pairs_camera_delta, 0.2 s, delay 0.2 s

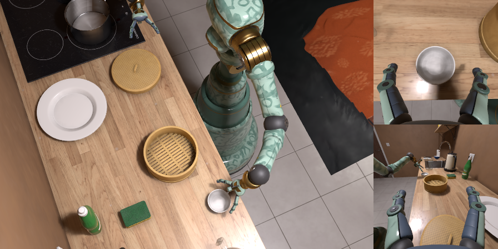R -153 -326 1599, 25 92 -30, -96 20 -19, 83, tips 0 -49 96, 0 49 97. L 130 250 1543, -61 51 61, -35 -86 37, 83, tips 0 58 92, 0 -57 92. Camera 1587, 2 -40 -92

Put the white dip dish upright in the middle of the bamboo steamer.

R: position x=+0 y=+0 z=+0 rotation rx=-0.1 ry=+0.0 rz=+0.0 | L: position x=-2 y=+3 z=+5 rotation rx=+0.0 ry=+0.0 rz=-0.2 thumb thumb_x=+0 thumb_y=+0 thumb_z=+0 index index_x=+0 index_y=+0 index_z=+0
